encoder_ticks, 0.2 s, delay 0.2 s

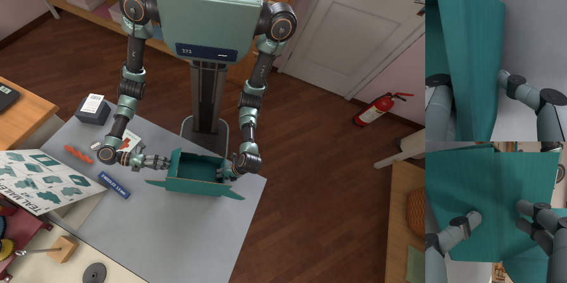R joints 15 14 67 92 -94 -98, 485 -125 110, 0 98 -20, 1 20 98, 40, tips 0 -26 144, 12 31 146, -12 31 146. L joints 12 -5 89 15 -99 -86, 485 128 23, 2 -33 -94, -1 94 -33, 2, tips 0 7 141, 12 -12 145, -12 -12 145. Torso joints 771. Base. Camera 740 50 914, -44 2 -90, -10 99 7
2218,2210,2806,3094,977,927,40,0,-26,144,12,31,146,-12,31,146,2182,1991,3061,2216,920,1070,2,0,7,141,12,-12,145,-12,-12,145,771,0,0,2048

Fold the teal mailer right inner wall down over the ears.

2237,2205,2727,3126,963,871,62,0,-43,146,12,35,147,-12,35,147,2181,1988,3048,2214,929,1068,0,0,-12,130,12,8,136,-12,9,135,771,0,0,2048
